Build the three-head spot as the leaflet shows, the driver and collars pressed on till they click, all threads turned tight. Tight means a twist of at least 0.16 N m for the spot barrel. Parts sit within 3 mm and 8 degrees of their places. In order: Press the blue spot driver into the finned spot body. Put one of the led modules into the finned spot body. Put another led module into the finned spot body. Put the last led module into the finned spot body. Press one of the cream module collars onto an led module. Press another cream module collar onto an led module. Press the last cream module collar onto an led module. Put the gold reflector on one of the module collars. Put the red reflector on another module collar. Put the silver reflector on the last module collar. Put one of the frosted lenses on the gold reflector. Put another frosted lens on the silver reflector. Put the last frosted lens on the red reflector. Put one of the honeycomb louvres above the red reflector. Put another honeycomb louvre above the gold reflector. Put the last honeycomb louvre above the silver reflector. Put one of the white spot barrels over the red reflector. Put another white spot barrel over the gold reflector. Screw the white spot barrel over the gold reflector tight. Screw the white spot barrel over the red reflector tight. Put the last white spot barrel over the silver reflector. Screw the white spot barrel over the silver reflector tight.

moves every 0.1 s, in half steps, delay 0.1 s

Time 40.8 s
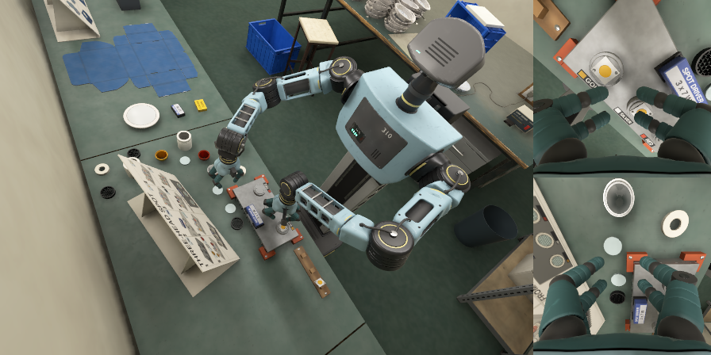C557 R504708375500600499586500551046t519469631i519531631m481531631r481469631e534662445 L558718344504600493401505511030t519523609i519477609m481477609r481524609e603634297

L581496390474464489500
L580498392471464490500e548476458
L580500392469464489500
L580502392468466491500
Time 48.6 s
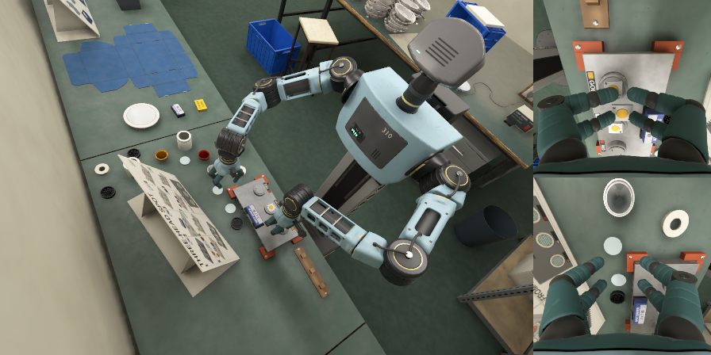C557 R504708375500600500586501551046t519469631i519531631m481531631r481469631e534662445 L557716337501600499414500450008t519513607i519488607m481484609r481517609e612638289

L498500503
hold
hold
hold
hold
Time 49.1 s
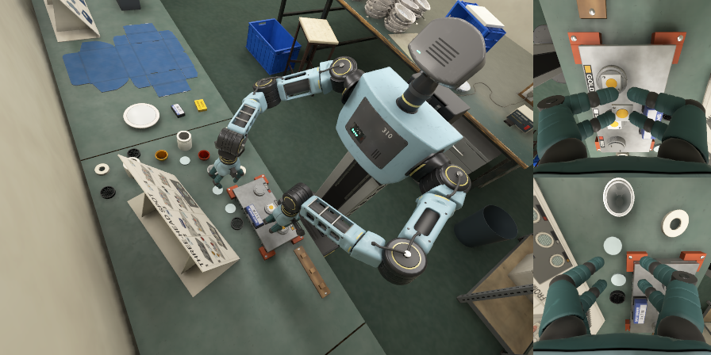C557 R504708375500600500586500551046t519469631i519531631m481531631r481469631e534662445 L556716338500600500414500450008t519513607i519488607m481484609r481517609e611638290

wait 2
B500496500
B498486500
B497471501
B495457501
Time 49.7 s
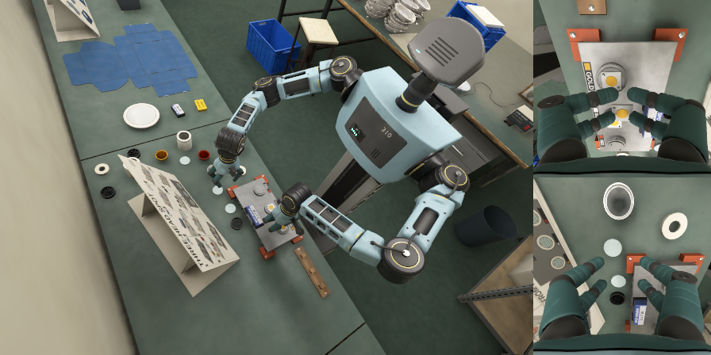C557 R503708377499600500586500551046t519469631i519531631m481531631r481469631e533662447 L555716340499600501414500450008t519513607i519488607m481484609r481517609e611638291

B495448501
B494444501
B494445502
B494452502
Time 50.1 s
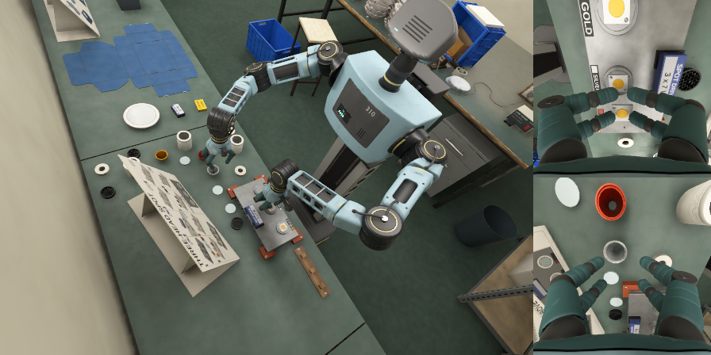C557 R493708398500600499586501551046t519469631i519531631m481531631r481469631e525662465 L546716361500600500414500449008t519513607i519488607m481484609r481517609e603638309

R505498496 B496464501
B498479500
hold
hold
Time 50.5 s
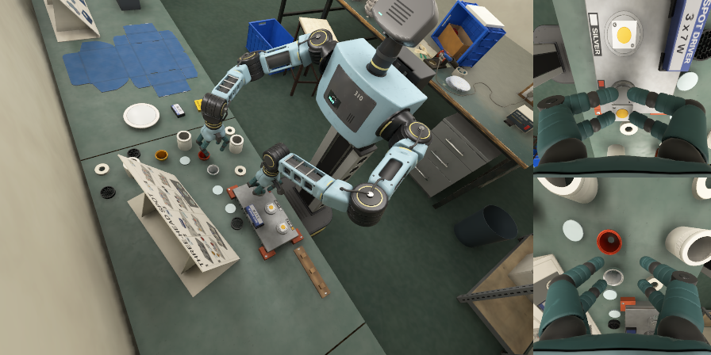C557 R488708410500600499586501552046t519469631i519531631m481531631r481469631e518662479 L541716373500600500414500449008t519513607i519488607m481484609r481517609e597638324

hold
hold
hold
hold
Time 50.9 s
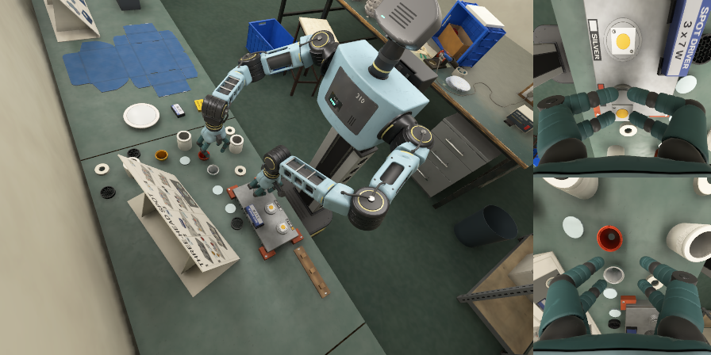C557 R489708408500600500586500552046t519469631i519531631m481531631r481469631e519662479 L541716371500600500414500449008t519513607i519488607m481484609r481517609e597638324

hold
hold
hold
hold
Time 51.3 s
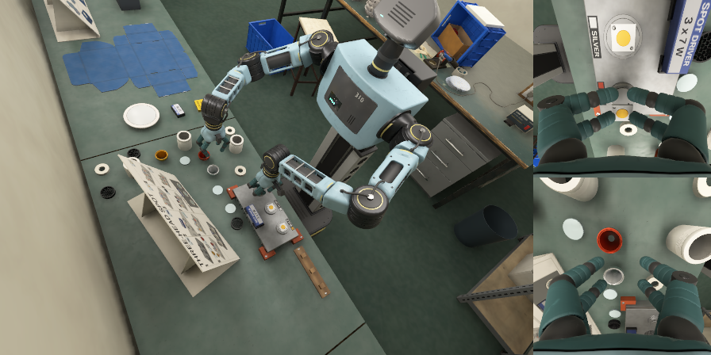C557 R488708408500600500586500552046t519469631i519531631m481531631r481469631e518662479 L541716372500600500414500449008t519513607i519488607m481484609r481517609e597638324

hold
L503512499
L501522498
L501522498
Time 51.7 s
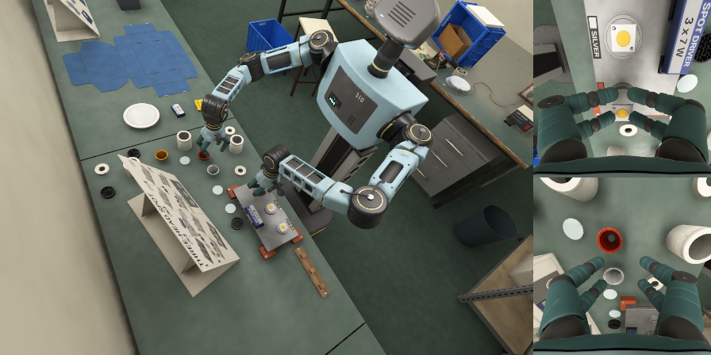C557 R488708409500600499586501552046t519469631i519531631m481531631r481469631e518662479 L541717371500600500414500449008t519513607i519488607m481484609r481517609e597639324

hold
hold
hold
L504510500500498500500
L505520499498496499500
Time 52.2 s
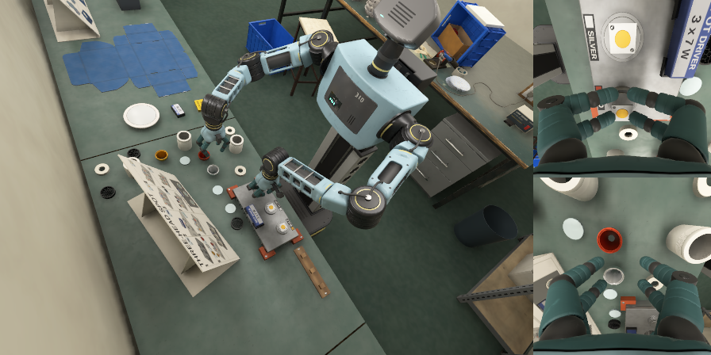C557 R488708408500600499586500552046t519469631i519531631m481531631r481469631e518662479 L541719371500600500414500449008t519513607i519488607m481484609r481517609e597640324

L505526499
L504522498
L503514499
hold
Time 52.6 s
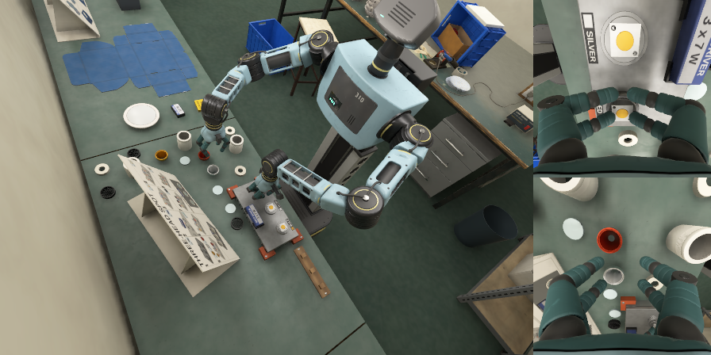C557 R488708409500600500586500552046t519469631i519531631m481531631r481469631e518662479 L541723371500600500415500448008t519513607i519488607m481484609r481517609e596642325

hold
hold
hold
Lt500502501i500497501m500502498r500498498
Lt500507501i500492502m500497499r500503499
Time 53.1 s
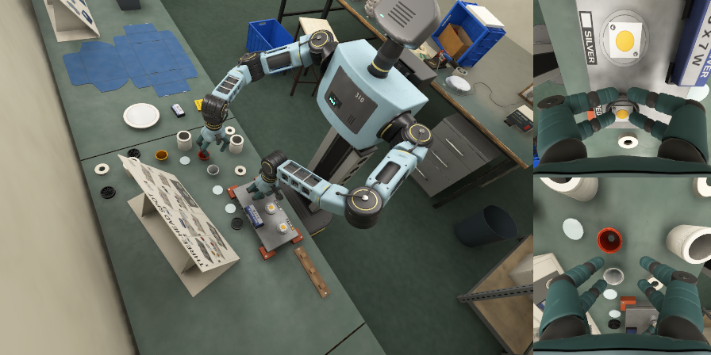C557 R488708409500600499586501552046t519469631i519531631m481531631r481469631e518662479 L541724371500600499415500448008t519513607i519488607m481484609r481517609e596642325

Lt500510502i500489502m500493500r500506500
Lt500508501
L502498501
hold
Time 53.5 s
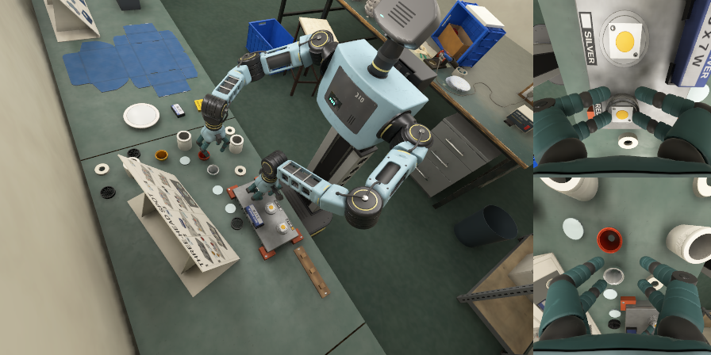C557 R488708408500600500586500552046t519469631i519531631m481531631r481469631e518662479 L541724371500600499415500448026t519521609i519480609m481479609r481521609e596642325

hold
L502496501
L502482501
L502464501
L503446499
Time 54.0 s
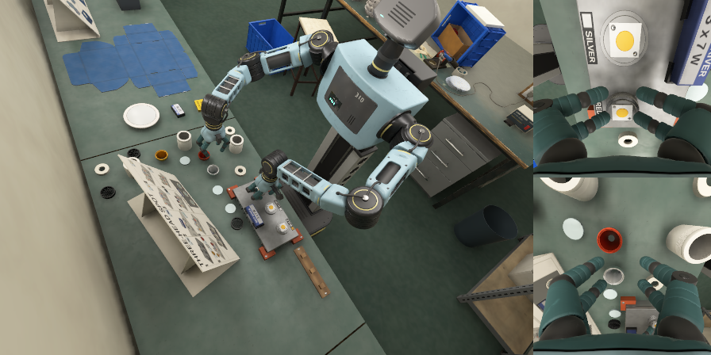C557 R488708408500600500586500552046t519469631i519531631m481531631r481469631e518662479 L541722371500600499415500448029t519523609i519477609m481477609r481522609e596642325

L503440499
L503446499
L502458501
L502474501
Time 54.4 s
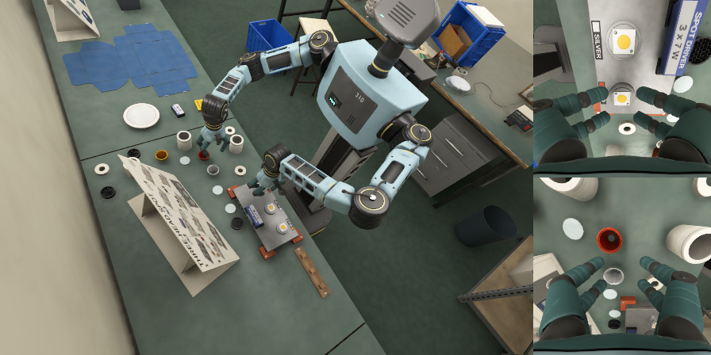C557 R488708409500600499586500552046t519469631i519531631m481531631r481469631e518662479 L541714371500600499415500448029t519523609i519477609m481477609r481523609e597638323

L502486501
hold
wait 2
Lt500502503i500498503m500498503r500502503
Lt500511513i500489513m500489513r500511513
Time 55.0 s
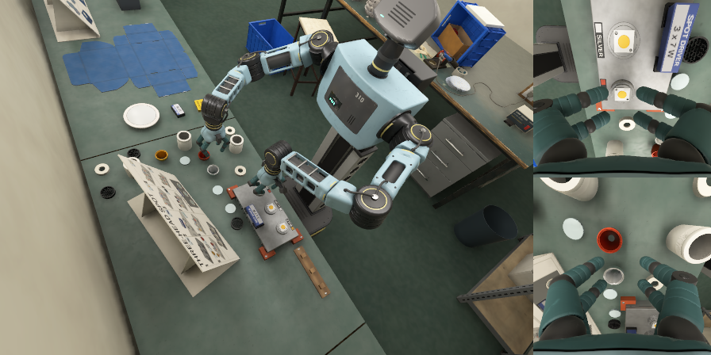C557 R488708408500600499586501552046t519469631i519531631m481531631r481469631e518662479 L541711371500600499415500448029t519523609i519477609m481477609r481523609e597636323

Lt500525520i500473521m500473521r500527521
Lt500537518i500465519m500465519r500535519
Lt500531510i500468511m500468511r500532511
Li500478503m500479503r500522503
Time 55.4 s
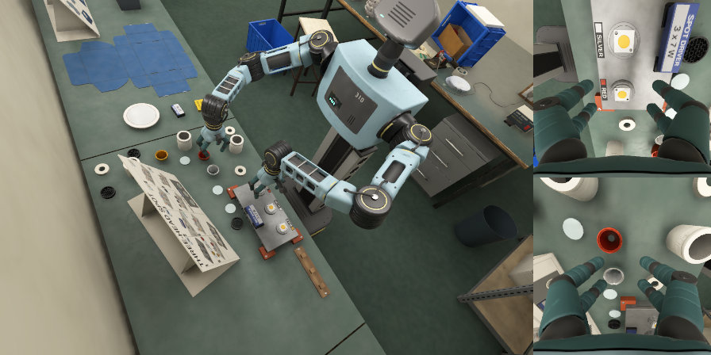C557 R488708409500600500586500552046t519469631i519531631m481531631r481469631e518662479 L541711371500600499415500448088t519554631i519450630m481450630r481550630e597636323

Lt500507500m500489500
hold
Li500499500
R502502515 L494502510t500488500i500513500m500512500r500488500
R503506542 L481508528
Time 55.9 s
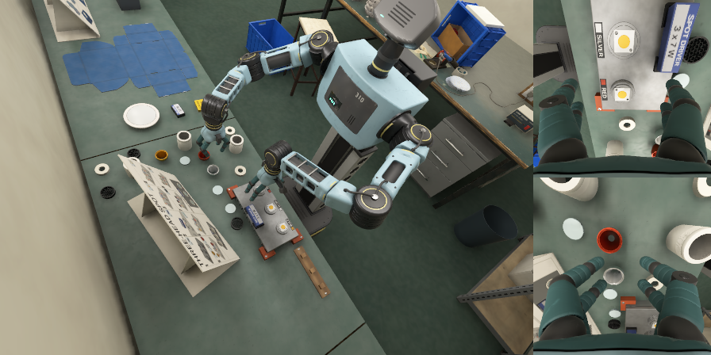C557 R488708409500600499586501552046t519469631i519531631m481531631r481469631e518662479 L541711371500600499415500448112t519566631i519434631m481434631r481566631e597636323

R505514578 L462514552i500512500m500511500r500489500
R505520608 L446520575t500490499i500511499m500510499r500490499
R506522622 L435524589t500489500i500512500m500511500r500489500
R506520622 L431526596t500489500i500512500m500511500r500489500
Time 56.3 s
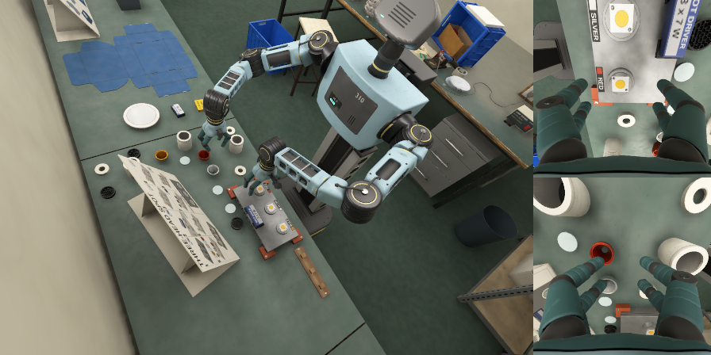C557 R489710418499600499586501551046t519469631i519531631m481531631r481469631e520662489 L536713377501600499415500448088t519552631i519448631m481447631r481553631e591638329

R506518606 L431524592t500489500i500512500m500512500r500488500
R507516581 L437522586t500489500i500512500m500511500r500489500
R508512554 L446520570t500490500i500510500m500511500r500489500
L462520552t500495500i500505500m500505500r500495500
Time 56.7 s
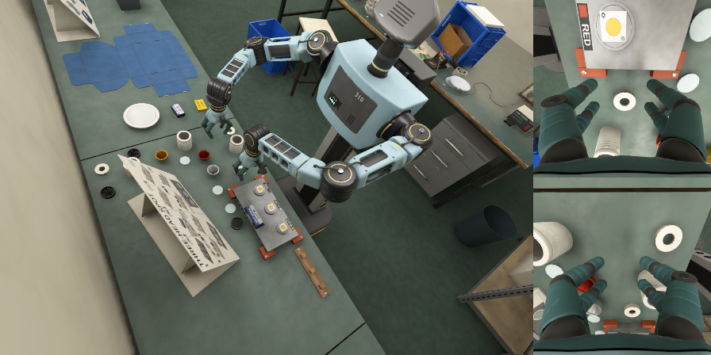C557 R490714437499600499586501551046t519469631i519531631m481531631r481469631e524660506 L524717393501600499415501448060t519538631i519462631m481460631r481540631e580643345

L476514532t500496500i500504500m500505500r500495500
Lt500497499i500504499m500504499r500496499
L497502505t500494499i500509499m500509499r500491499
Lt500499500i500501500m500502500r500498500
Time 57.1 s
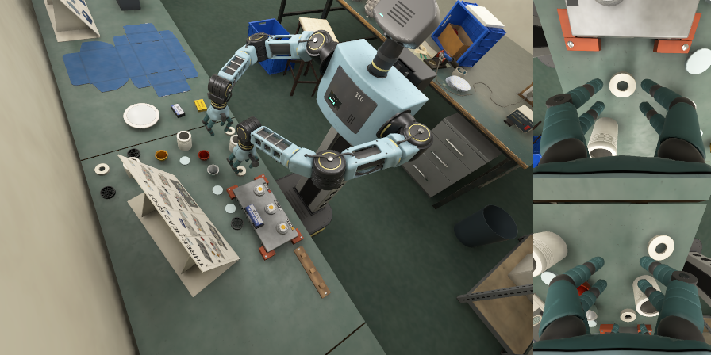C557 R490715440500600499586501552046t519469631i519531631m481531631r481469631e525659509 L519720400501600499415500448047t519532631i519468631m481467631r481533631e576645354

Lt500501500
hold
hold
hold
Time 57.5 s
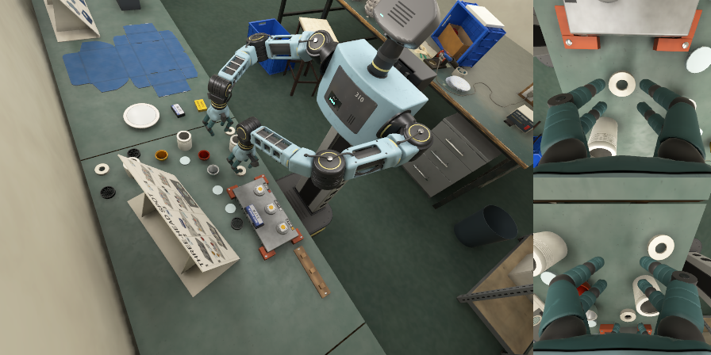C557 R490715440500600499586500552046t519469631i519531631m481531631r481469631e525659509 L519720400500600499415500448045t519531631i519469631m481469631r481531631e576645354

Li500499500
R504498498
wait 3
L504522500502500501500
L505542499
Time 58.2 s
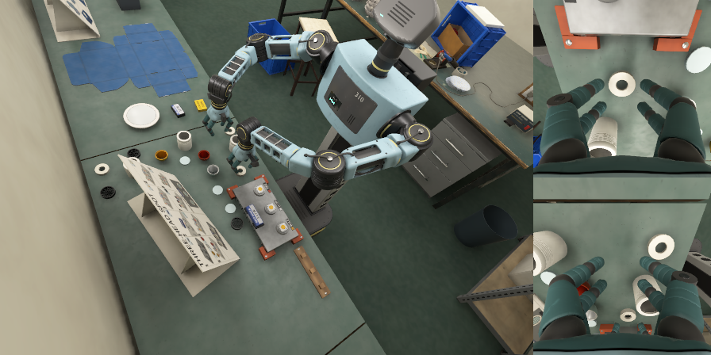C557 R490715440500600499586500552046t519469631i519531631m481531631r481469631e525659509 L519720400500600499415500448046t519531631i519469631m481469631r481531631e576645354

L505556499
L504550498
L503534499
hold
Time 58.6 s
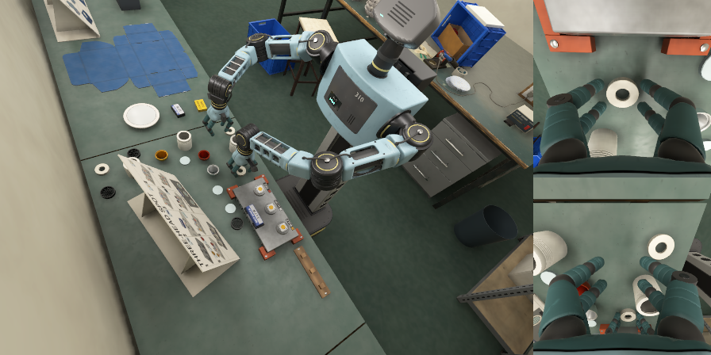C557 R490715440500600499586500552046t519469631i519531631m481531631r481469631e525659509 L519728400500600500415500448046t519531631i519469631m481469631r481531631e577649356

hold
hold
Lt500494500i500506500m500506500r500494500
Lt500488500i500512500m500512500r500488500
Lt500488500i500512500m500512500r500488500
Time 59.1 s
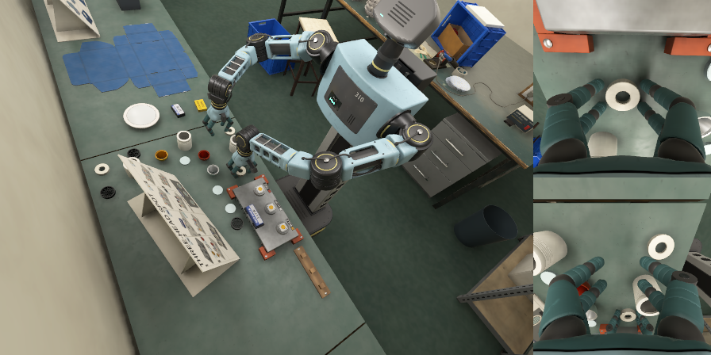C557 R490715440500600499586500552046t519469631i519531631m481531631r481469631e525659509 L519730400500600500415500448046t519531631i519469631m481469631r481531631e577650357

Lt500497500i500506499m500507499r500493499
Lt500488495i500521492m500523491r500478491
Lt500477489i500537480m500539479r500463479
L503496499t500472486i500542475m500544473r500457473
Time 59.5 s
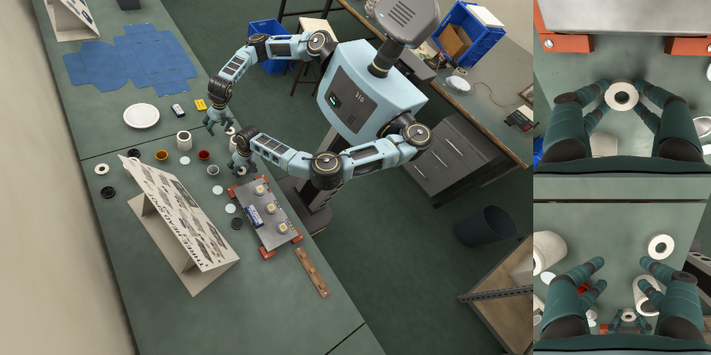C557 R490715440500600499586500552046t519469631i519531631m481531631r481469631e525659509 L519730400500600500415500448029t519522631i519477631m481476631r481523631e577650356

L505474496t499475487
L510450487t499476488i500539476m500541475r500460475
L523430465500502500500
L540424440
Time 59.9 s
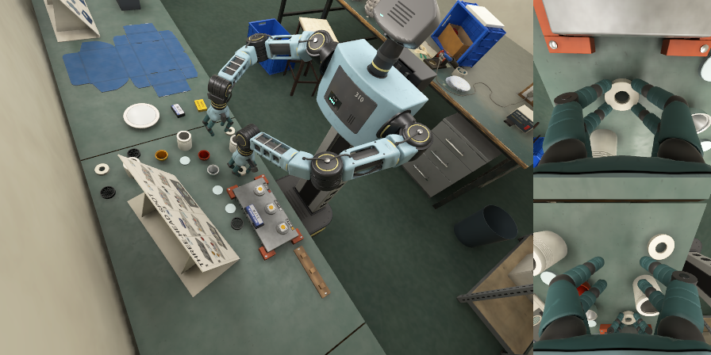C557 R490715440500600499586500552046t519469631i519531631m481531631r481469631e525659509 L519728400500600500415500448023t520519629i519479630m481479630r481521630e577648355

L556432415500504500500
L563442403e554458397
L570460395e568462398
L574472393
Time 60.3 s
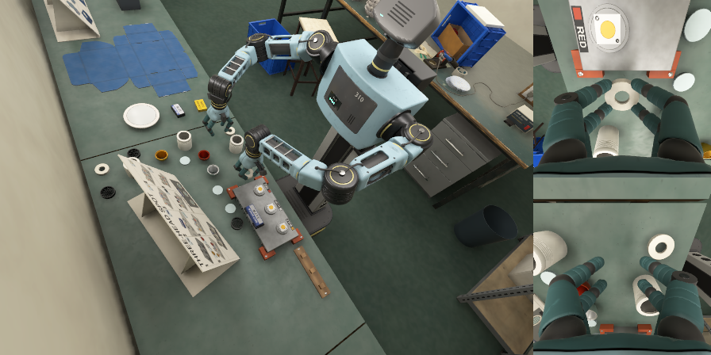C557 R490715440500600499586500552046t519469631i519531631m481531631r481469631e525659509 L526716388499600500414499449023t520519629i519479630m481479630r481521630e583641339

L578486393
L578494393
L579500391499498497500
L579502391
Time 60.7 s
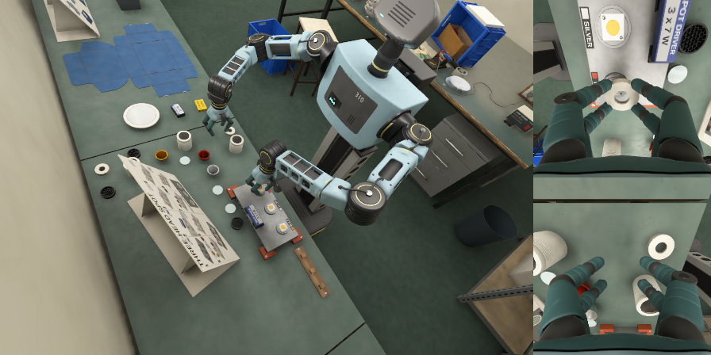C557 R490715440500600499586500552046t519469631i519531631m481531631r481469631e525659509 L538712370499600500414499449023t520519629i519479630m481479630r481521630e597637324

L579502391
L577504395
L572506399
L566506409500498500500
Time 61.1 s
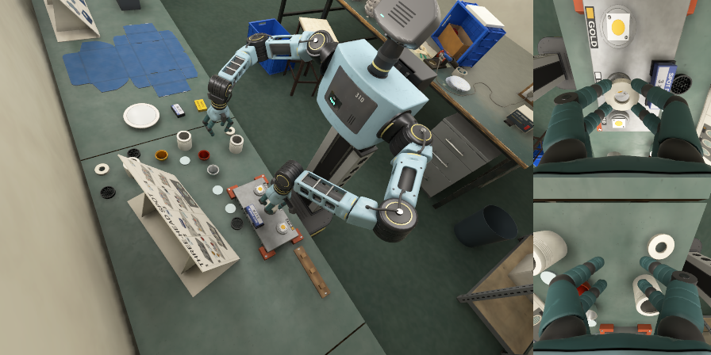C557 R490715440500600499586500552046t519469631i519531631m481531631r481469631e525659509 L551712352499600500414500448023t520519629i519479630m481479630r481521630e614635314

L553506427
L540506449
L523506469498500499500
Lt498477489i501539476m501541474r501460475
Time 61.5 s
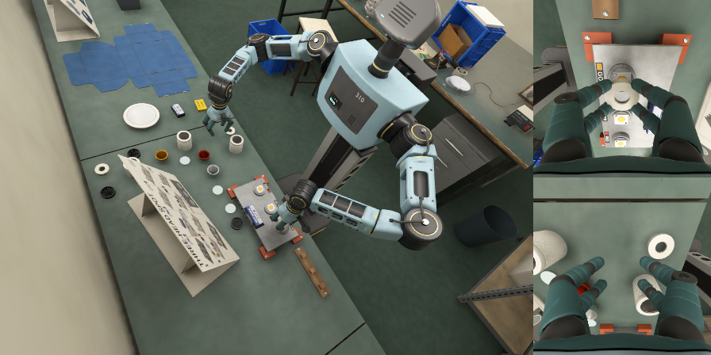C557 R490715440500600499586500552046t519469631i519531631m481531631r481469631e525659509 L560713339499600501415499448023t520519629i519479630m481479630r481521630e628635310

hold
Li501539476m501541474r501460475
Li501539476m501541474r501460475
Li501539476m501541474r501460475
L501504503i501539476m501541474r501460475e493494500
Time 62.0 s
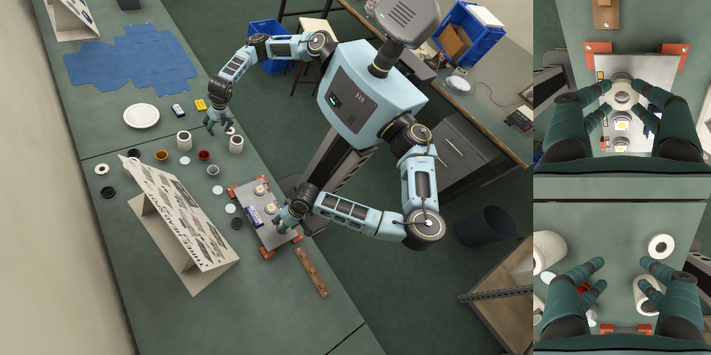C557 R490715440500600499586500552046t519469631i519531631m481531631r481469631e525659509 L561714337499600500415500448023t520519629i519479630m481479630r481521630e629635309

L501516503i501539476m501541474r501460475
L501526503i501539476m501541474r501460475
L501526503i502539476m502541474r502460475
L501520503i502539476m502541474r502460475
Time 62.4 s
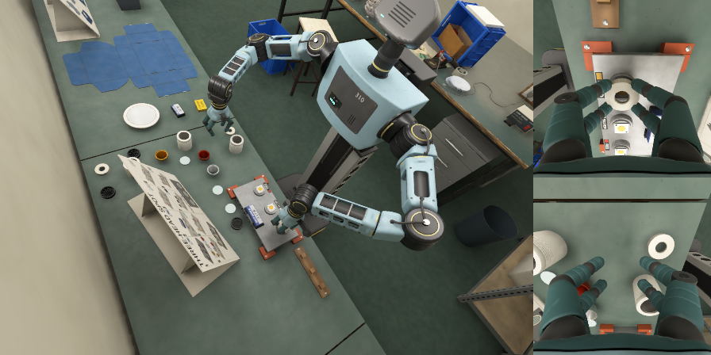C557 R490715440500600499586500552046t519469631i519531631m481531631r481469631e525659509 L561717337500600500415500448023t520519629i519479630m481479630r481521630e628635310

L503512502t498477490i502539476m502541474r502460475
Li502539476m502541474r502460475
Li502539476m502541474r502460475
L502500501t498477489i502539476m502541474r502460475
Li502539476m502541474r502460475
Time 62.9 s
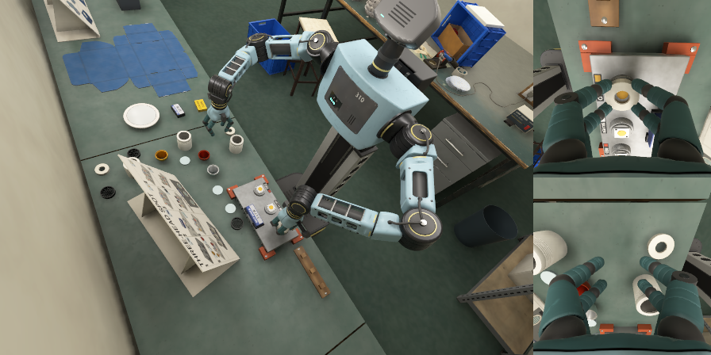C557 R490715440500600499586500552046t519469631i519531631m481531631r481469631e525659509 L561719337499600500415500448023t520519629i519480630m481479630r481521630e627636310

L502502501t498473487i502543471m502545469r502456470
L502508501t498471484i502546466m502547464r502453465
L502516501i502546465m502548463r502453464
L502524501i502546465m502548463r502453464
L502528501t498470484i502546466m502547464r502453464
L502528501t499469482
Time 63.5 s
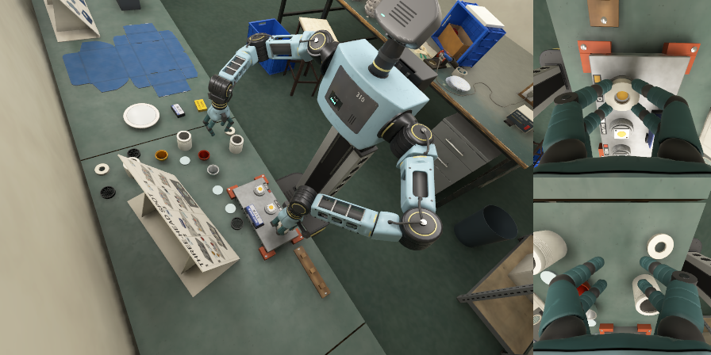C557 R491714440500600499586501552046t519469631i519531631m481531631r481469631e525659509 L561719337499600500415499448023t520519629i519480629m481479630r481521630e627636310

hold
L502528501
hold
hold
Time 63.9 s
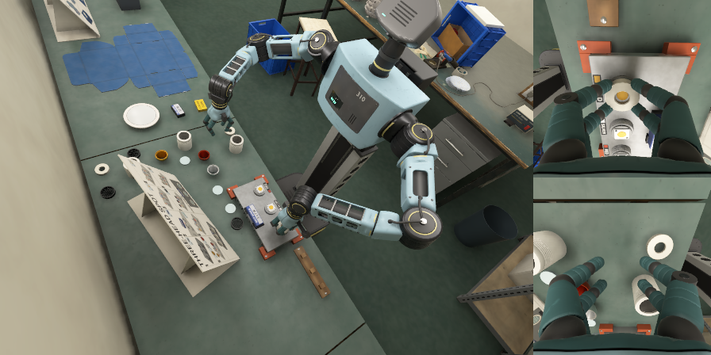C557 R491715440500600499586501552046t519469631i519531631m481531631r481469631e525659509 L561719337499600500415499448022t521518628i519480629m481480630r481521630e627636310

L502516501
L502506501
L502500501
L502494501
hold
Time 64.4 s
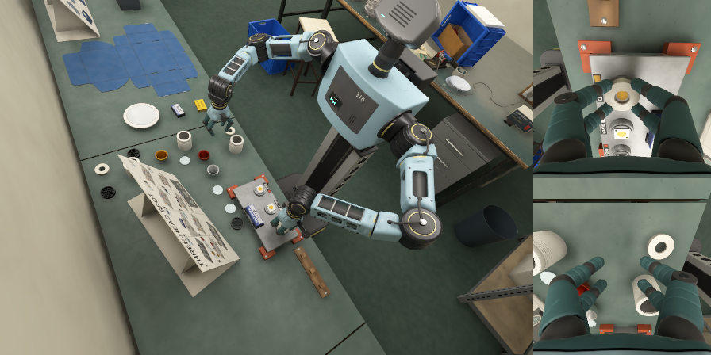C557 R490715440500600499586500552046t519469631i519531631m481531631r481469631e525659509 L561719337500600500415500448022t521518628i519480629m481480630r481520630e627636310

L502494501
hold
hold
R521506520 Lt499484493i500527487m500528487r500472487
R539514540 Lt500501500i500499500m500501500r500499500
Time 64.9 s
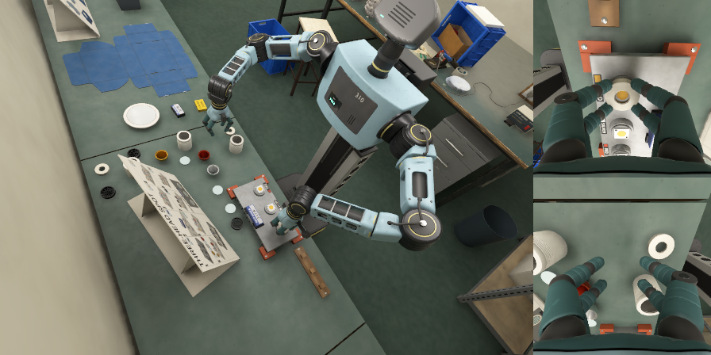C557 R490715440500600500586500552046t519469631i519531631m481531631r481469631e525659509 L561719337500600500415500448022t521518628i519480629m481480630r481521630e627636310

R560520559 Lt500502500i500498500m500498500r500502500
R566522565 L502490501t500504500i500497500m500497499r500504500
R558524558501500498500 L503470499t499508501i500493500m500494499r500507500
R544522543 L506446494t499510502i500492501m500493500r500508500
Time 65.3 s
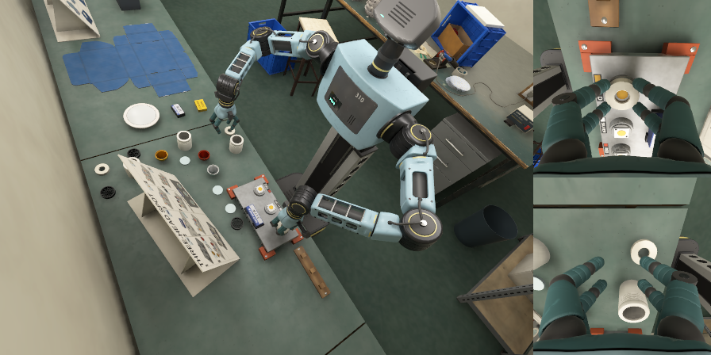C557 R498717448499600499586501551046t519469631i519531631m481531631r481469631e529655518 L561719337499600500415500448029t521521629i519476630m481475631r481524630e628636310

R527516525 L520430470t498508502m500493501
L536422444m500496501
L546422432r500501501
L546424432
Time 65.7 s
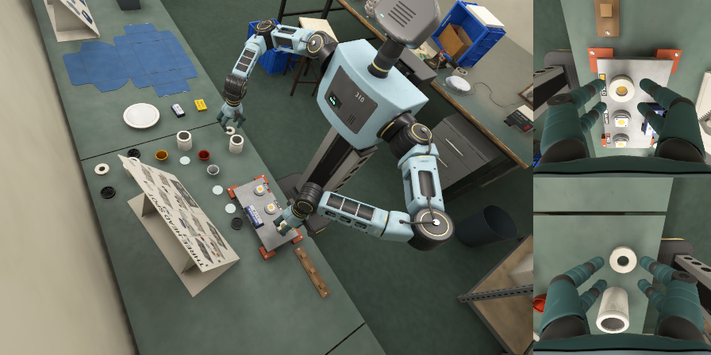C557 R503720453500600500586500552046t519469631i519531631m481531631r481469631e532652523 L563710335499600500415499448044t520530631i519470631m481469631r481531630e634632309

L537440445499500497500
L526454460
L516474477
hold
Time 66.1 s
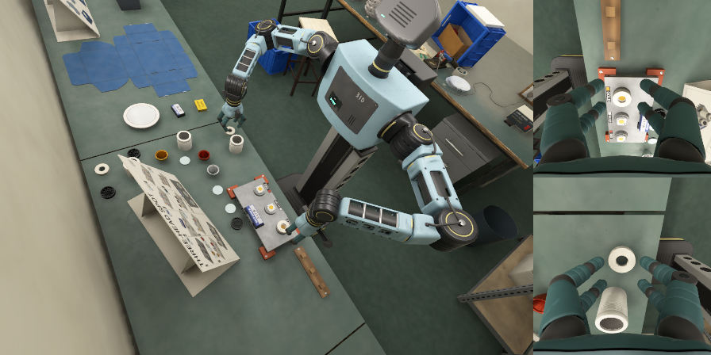C557 R504720453500600500586500551046t519469631i519531631m481531631r481469631e532652523 L570697323499600500415500448046t519531631i519469631m481468631r481531631e644629309

hold
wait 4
R501500503
hold
hold
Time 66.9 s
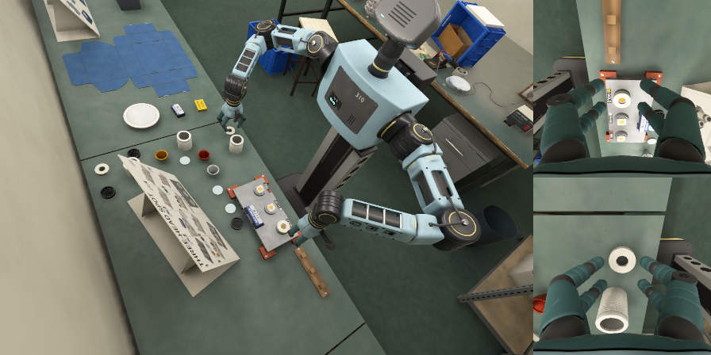C557 R504720453500600500586500552046t519469631i519531631m481531631r481469631e532652523 L571696322500600500415500448046t519531631i519469631m481468631r481531631e645629309

hold
R501520503
R500540504
R500554504
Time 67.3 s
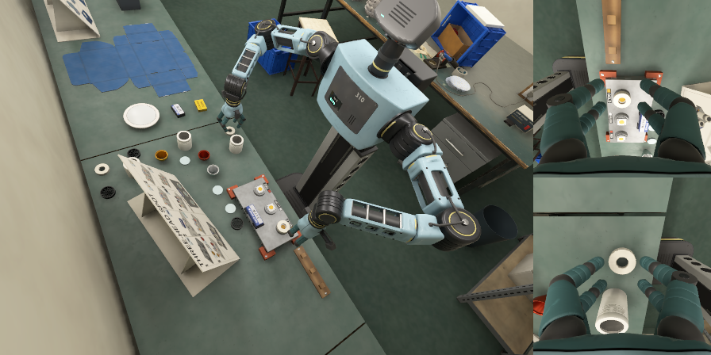C557 R503721454500600500586500551046t519469631i519531631m481531631r481469631e532652523 L571696322500600500415500448046t519531631i519469631m481468631r481531631e645629309

R501548503
R502532501
hold
R502504501
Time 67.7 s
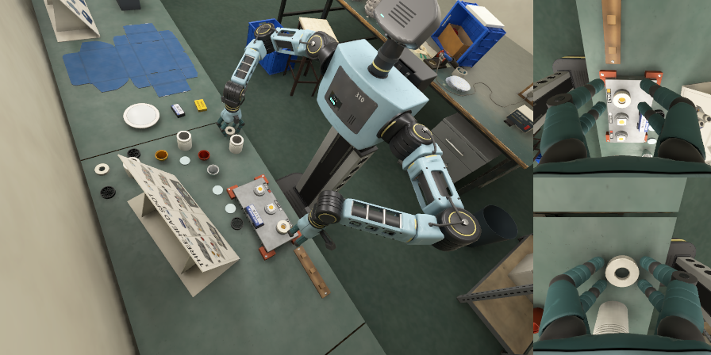C557 R503729454501600500586499552046t519469631i519531631m481531631r481469631e532655522 L571696322500600500415500448046t519531631i519469631m481468631r481531631e645629309

hold
hold
Rt500512500i500488500m500488500r500512500
hold
Rt500509500i500492500m500492500r500508500
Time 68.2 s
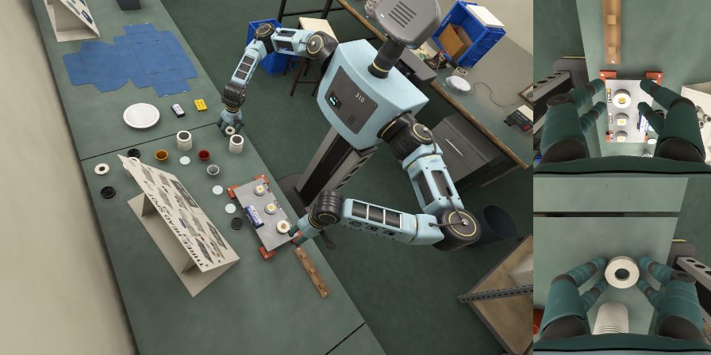C557 R503730454500600500586500552036t519474631i519526631m481526631r481474631e533655522 L571696322500600500415500448046t519531631i519469631m481468631r481531631e645629309

Rt500507497i500488496m500487496r500513496
Rt500518492i500471487m500470486r500530486
Rt500528485i500457474m500457473r500543473
R502484501m500457474
